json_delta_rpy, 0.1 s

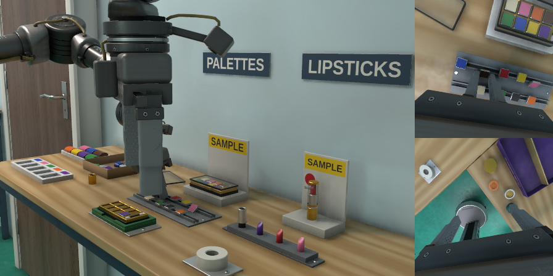R 480 -323 1083, 0 0 -100, 0 -100 0, 110. L 610 272 863, 26 10 -96, 42 -91 2, 22. Camera 409 -807 1207, 28 94 -19, 96 -29 0

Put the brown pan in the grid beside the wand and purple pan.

{"left": {"grip": 0.13}}
